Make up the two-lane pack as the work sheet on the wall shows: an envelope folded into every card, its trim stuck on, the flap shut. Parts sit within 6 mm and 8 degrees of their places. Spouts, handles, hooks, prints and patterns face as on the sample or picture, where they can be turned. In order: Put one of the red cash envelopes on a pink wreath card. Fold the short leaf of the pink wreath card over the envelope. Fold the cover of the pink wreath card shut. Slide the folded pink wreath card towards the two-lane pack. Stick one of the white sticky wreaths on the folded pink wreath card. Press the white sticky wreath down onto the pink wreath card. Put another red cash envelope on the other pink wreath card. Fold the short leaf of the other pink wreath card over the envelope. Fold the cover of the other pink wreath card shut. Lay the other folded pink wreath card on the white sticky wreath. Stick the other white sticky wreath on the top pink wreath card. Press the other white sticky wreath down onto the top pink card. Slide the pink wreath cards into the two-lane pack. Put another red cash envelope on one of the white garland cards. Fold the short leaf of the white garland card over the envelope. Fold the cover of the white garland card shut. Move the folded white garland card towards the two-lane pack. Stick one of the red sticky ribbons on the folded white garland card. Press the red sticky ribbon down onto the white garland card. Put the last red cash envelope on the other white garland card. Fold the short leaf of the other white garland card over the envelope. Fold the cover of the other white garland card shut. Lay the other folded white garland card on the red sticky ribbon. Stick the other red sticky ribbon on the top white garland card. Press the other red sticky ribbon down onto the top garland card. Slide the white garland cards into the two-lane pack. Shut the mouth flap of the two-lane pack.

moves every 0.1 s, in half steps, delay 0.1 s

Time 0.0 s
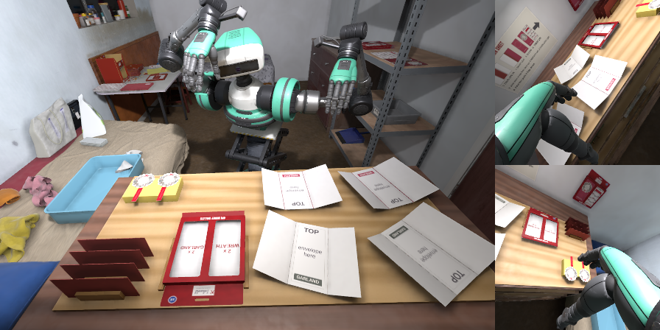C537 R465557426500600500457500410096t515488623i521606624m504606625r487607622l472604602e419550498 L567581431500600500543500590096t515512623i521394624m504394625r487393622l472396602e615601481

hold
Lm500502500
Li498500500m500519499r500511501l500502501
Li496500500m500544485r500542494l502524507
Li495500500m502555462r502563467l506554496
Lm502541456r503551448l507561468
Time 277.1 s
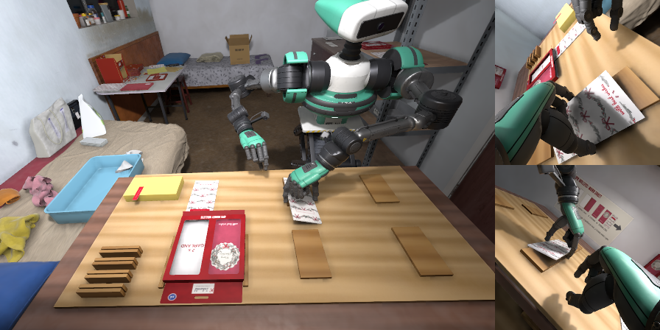C537 R506625405520588456531452418015t515526624i515568625m506544574r490540566l479539559e485595528 L533632372500599483600500503056t515503625i515407626m506455565r490458558l478459553e636579407

Lt500503500i500497500
L500500498506500501500t500506499i500491499m500501503r500500502l500500502
L502504498514502500500t500506498i500490498m500501505r500501504l501502503
L504506499520502501500t500505498m500501507r500501504l500501502
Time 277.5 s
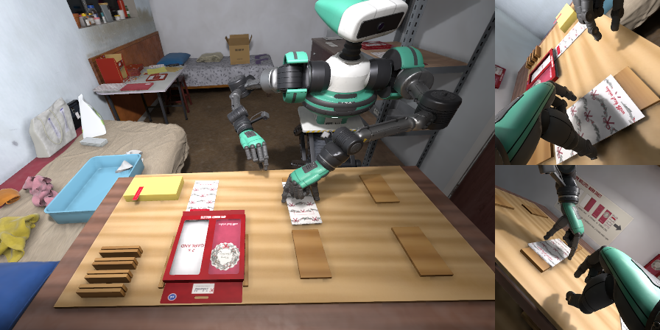C537 R506625405520588456531452418015t515526624i515568625m506544574r490540566l479539559e485595528 L533632371500599487600501502067t515509624i515398625m506456568r490459560l478459555e635581407

L506508499518502499500r500501505l500500502
L504504499514502500500m500500504r500501503l500500502
Lt501501500r500500502
Lt500501500r500500502l500500502
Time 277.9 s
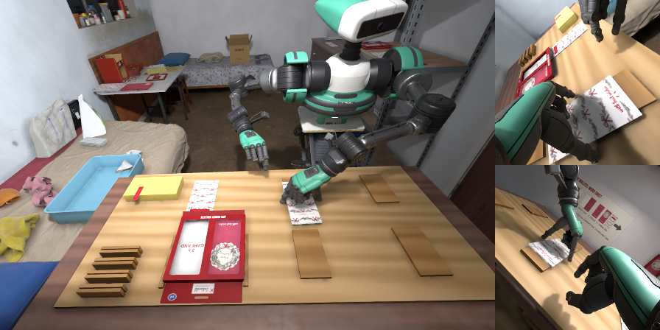C537 R506625405520588456531452418015t515526624i515568625m506544574r490540566l479539559e485595528 L533633372500600498600500501071t515511623i515395624m506457574r490460565l478460557e633583408

hold
Ll500500501
Ll501501501
hold
Lt500491501i500504501
L498500500t500486501i500510501
Lt500485501i500511501
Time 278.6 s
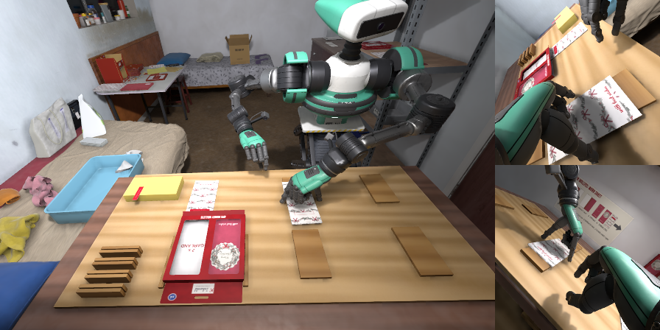C537 R506625405520588456531452418015t515526624i515568625m506544574r490540566l479539559e485595528 L533633372500600497600500501065t515507624i515398625m506457574r490460566l479461559e633583408

L496500501t500487500i500513500
Lt500497500i500504501
Lt500494501i500507502m500500498r500500497l500500498
Lm500500497
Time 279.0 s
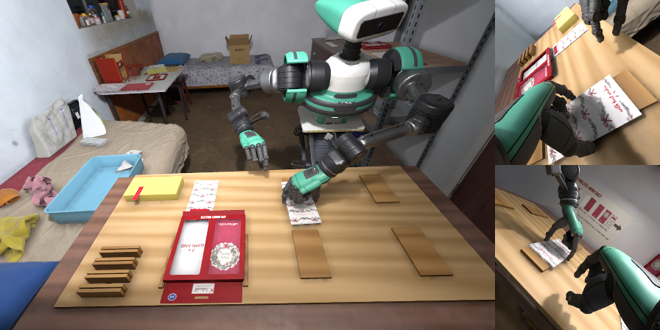C537 R506625405520588456531452418015t515526624i515568625m506544574r490540566l479539559e485595528 L533633372500600497600500501055t516500624i515403625m506457574r490460566l479461559e632583408

Lt500491501i501510501m500500497r500500497l500500497
Lm500500497r500500497
Lm500500497r500500497l501499498
hold
